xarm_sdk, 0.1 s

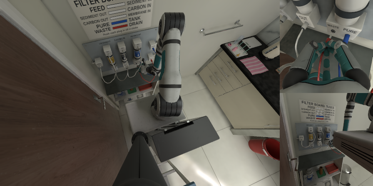R 579 -14 181, 71 40 -58, -22 -66 -72, 8, tips 0 -12 147, 12 -4 148, 8 9 147, -6 11 147, -11 -5 147. Base. Camera -4 168 1013, 34 -11 -93, -31 -95 0
arm.set_servo_cartesian([578.7, -13.5, 181.1, -128.7, -22.3, -44.0])
arm.set_gripper_position(43)
arm.move_thumb(0.0, -11.5, 146.8)
arm.move_index(12.2, -4.3, 147.7)
arm.move_middle(7.5, 9.4, 147.0)
arm.move_ring(-6.4, 10.6, 147.1)
arm.move_little(-11.4, -4.5, 147.1)
base.move(0.0, 0.0, 0.0)

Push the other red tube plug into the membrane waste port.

arm.set_servo_cartesian([581.0, -14.0, 182.1, -129.0, -21.8, -43.9])
arm.set_gripper_position(26)
arm.move_thumb(0.0, -11.7, 146.5)
arm.move_index(10.3, -3.8, 146.9)
arm.move_middle(6.9, 9.3, 146.9)
arm.move_ring(-6.4, -5.4, 139.1)
arm.move_little(-0.6, 9.3, 138.1)
